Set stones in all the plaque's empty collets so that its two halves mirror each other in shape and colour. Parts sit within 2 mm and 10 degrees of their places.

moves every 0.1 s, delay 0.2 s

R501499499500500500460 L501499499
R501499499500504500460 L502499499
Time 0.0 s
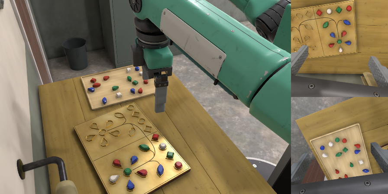C540 R520600475500600500523500403110e578567544 L506587362500600500523500403110e561547288

R500500500500511500460
R499502500500521500460 L502499498
R498504501500531500471 L503499497
R496505502500538500500 L504499495
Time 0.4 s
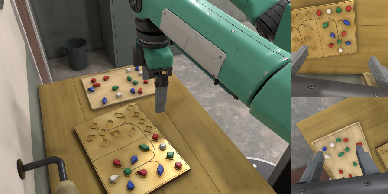C540 R519601475500600500511500401048e578567544 L506587361500600500523500403110e561547287

R495506502500540501500e499498499 L504499494
R494508502501541501500e499496499 L504499494
R492510503500542500500 L505500493
R491512504500542500500 L506500493
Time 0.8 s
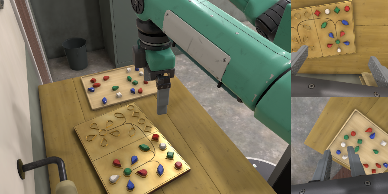C540 R517604476500600500455500411029e577568544 L507587360500600500523500403110e562547286

R489513504500542500500 L506499493
R488514504500542501500 L506499491
R487516505500542501500 L506499490
R487517505500541500500 L507499491
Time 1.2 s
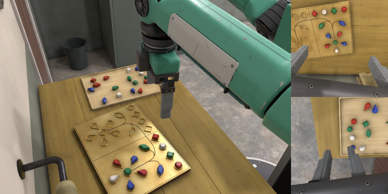C540 R512610478500600500410500456029e576568544 L509587357500600500523500403110e563548283

R487517505500541500500 L507499491
R486517506500541501500e492506497 L507499490
R486517506500542501500e491504496 L508499489
R486518506500542500500e492499496 L508499489
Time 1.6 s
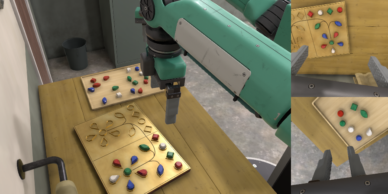C540 R506618481500600500402500518029e574569543 L512587353500600500523500403110e566548279

R486517505500542501500e492500496 L507499489
R486517505501542501500e490506496 L507499489
R486517506500542500500e491502496 L508499489
R487518506500542500500 L508499489
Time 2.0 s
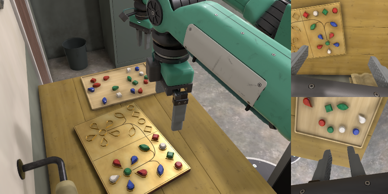C540 R499626484500600500432500573029e572571542 L514587348500600500523500403110e568549275

R486516505500541501500 L507499489
R486517505500541501500 L507499490
R487517506500541501500 L507499490
R487517505500541501500 L507499490
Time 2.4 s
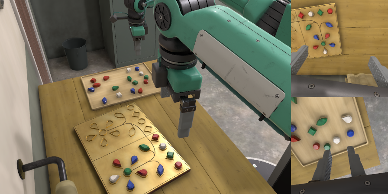C540 R492634486500600500489500599029e568572540 L517587344500600500523500403110e572549271

R488517504500542500500 L507499491
R490517504500542500500 L507500491
R492516503500542501500 L506500491
R494513502500541501500 L506499492
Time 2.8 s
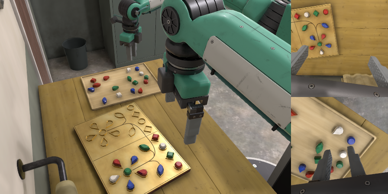C540 R486643489500600500551500586029e564572538 L520587340500600500523500403110e574550267

R495512502500541500500 L506499493
R496511502500542500500 L505499493
R498510501500542501500 L504499494
R499509500500537501500e494500496 L504499495
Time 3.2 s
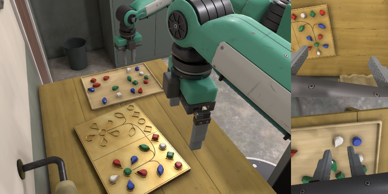C540 R482649490500600500592501538029e561574537 L522587337500600500523500403110e577550264

R500506500500531500500e495498496 L504499496e503498498
R500503500500522500500e496498497 L503499496
R501503499500512500500
R501501499500505500500 L502499499
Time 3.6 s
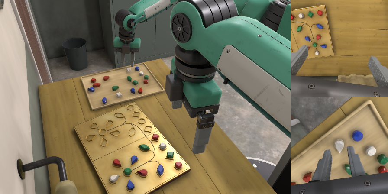C540 R482653490499600500599501487029e560574536 L523587335500600500523500403110e578550263

hold
hold
hold
hold
hold
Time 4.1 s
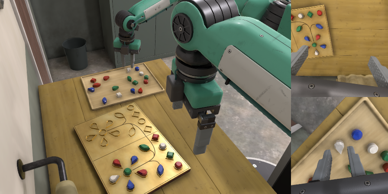C540 R482654490499600500598501480029e560574536 L523587335500600500523500403110e579550262

R503498499 L502499498
R503497499 L503499498
hold
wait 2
R500501498
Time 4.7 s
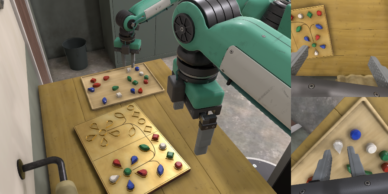C540 R482653490499600500598501480029e560574536 L523587334500600500523500403110e579550262

R499504498
R499506498
R500508499
R501508499
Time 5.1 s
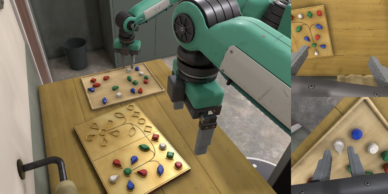C540 R481655490499600500598501480029e559574535 L523587334500600500523500403110e579550262

R501507499500500500497
R501504499
R501501499500500500497
hold
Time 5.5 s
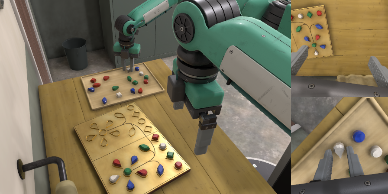C540 R481659490500600500598500480026e558575535 L523587334500600500523500403110e579550262

R501499500500500501497
hold
R502498499500500500497
R501498499
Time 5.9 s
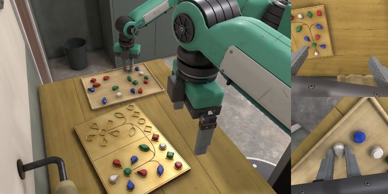C540 R481659490499600500598501480020e558576535 L523587334500600500523500403110e579550262

hold
hold
hold
R501491499
R501482496500499500500
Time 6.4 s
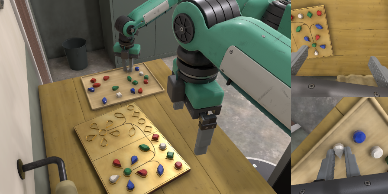C540 R481659490499600500598501480018e558576535 L523587334500600500523500403110e579550262

R498472486500493500500
R495468473500485500500
R490476455500474500500
R486487442500465500500e464486468
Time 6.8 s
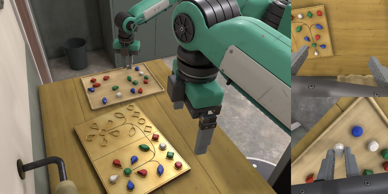C540 R481653487499600499599501484018e558574534 L523587335500600500523500403110e579550262

R485496437500461500500e461488462
R485498436500458501500
R486499436500457501500
R486499436500458501500
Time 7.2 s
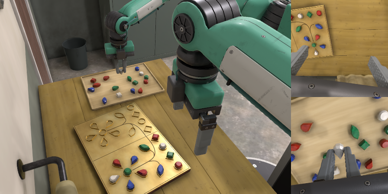C540 R475646464500600499595501532018e545569522 L523587334500600500523500403110e579550262

R486499435500457500500
R486499436500457500500e470503448
R485499436500457501500e473503445
R485498436500457501500e476505442
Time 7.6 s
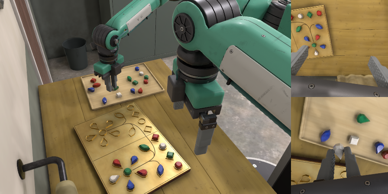C540 R468646436500600500555500584018e529569502 L523587334500600500523500403110e579550262

R486498437500458501500
R486500438500458501500
R488503448500464501500
R491507458500472501500
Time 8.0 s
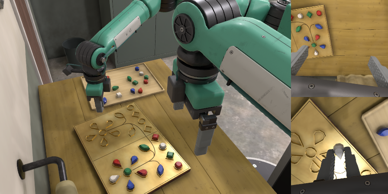C540 R461646407500600500492500600018e519570478 L523587334500600500523500403110e579550262

R494509474500483501500
R497510487500491501500
R499506497
R501502501
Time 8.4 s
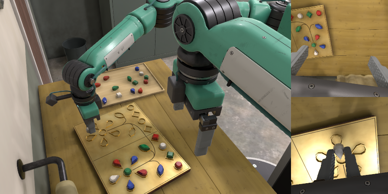C540 R456649388500600500451500587018e515576459 L523587334500600500523500403110e579550262

R501499501
hold
hold
hold
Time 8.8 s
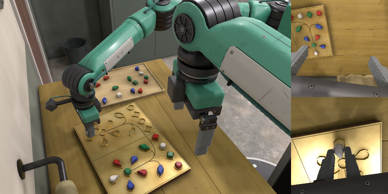C540 R456651387499600500448499586018e515577457 L523587334500600500523500403110e579550262

R501499502
R500499502
hold
R501499501
hold
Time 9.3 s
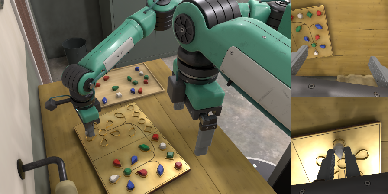C540 R456651388499600500448499586018e515577457 L523587334500600500523500403110e579550262

hold
R502502501
R502505501499500499500
R502506501
R501506500
R501506500
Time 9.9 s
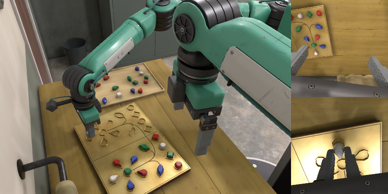C540 R456653388500600500448500586018e515578458 L523587334500600500523500403110e579550262

R501506500
R501504501
R501502501500500500511
hold
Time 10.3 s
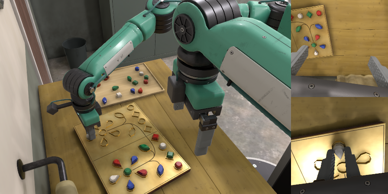C540 R456656388500600499449501586018e515580457 L523587334500600500523500403110e579550262

hold
hold
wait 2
R502492501
R503484505500499500500
